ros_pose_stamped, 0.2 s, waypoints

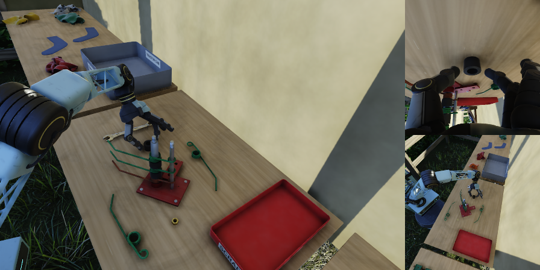R 619 475 40, 29 -39 -88, 88 46 8, 56, tips 0 -41 175, 30 108 169, 0 38 178, -30 108 170. Base. Camera 535 -294 716, 30 71 -64, 94 -33 9
pose: {position: {x: 0.6190, y: 0.4746, z: 0.0398}, orientation: {x: 0.510, y: 0.823, z: -0.093, w: 0.232}}
gripper: {position: 0.0557}
thumb: {thumb_x: 0.0000, thumb_y: -0.0409, thumb_z: 0.1754}
index: {index_x: 0.0303, index_y: 0.1085, index_z: 0.1693}
middle: {middle_x: 0.0000, middle_y: 0.0381, middle_z: 0.1778}
ring: {ring_x: -0.0303, ring_y: 0.1077, ring_z: 0.1698}
base: {forward: 0.0000, left: 0.0000, turn_left: 0.000}

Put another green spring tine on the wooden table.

pose: {position: {x: 0.6126, y: 0.4634, z: 0.0819}, orientation: {x: 0.494, y: 0.833, z: -0.089, w: 0.234}}
gripper: {position: 0.0586}
thumb: {thumb_x: 0.0000, thumb_y: -0.0421, thumb_z: 0.1754}
index: {index_x: 0.0303, index_y: 0.1220, index_z: 0.1594}
middle: {middle_x: 0.0000, middle_y: 0.0399, middle_z: 0.1777}
ring: {ring_x: -0.0303, ring_y: 0.1229, ring_z: 0.1588}
